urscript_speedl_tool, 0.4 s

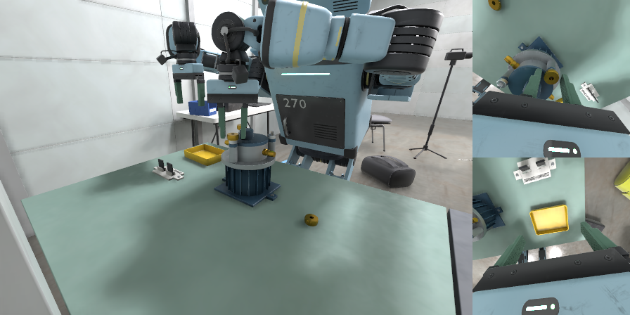R -163 88 779, 0 100 0, -76 0 65, 110. L -9 132 505, -1 100 1, -100 -1 5, 38. Base. Camera 311, 0 36 93, 100 1 0

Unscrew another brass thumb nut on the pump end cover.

speedl(in_tool([0.000, 0.000, 0.000, 0.00, 0.00, 0.00]), a=5) # right
rq_move(0) # right
speedl(in_tool([0.001, 0.001, 0.000, 0.01, 0.00, 2.07]), a=5) # left
rq_move(168) # left
set_base([0.000, 0.000, 0.000])
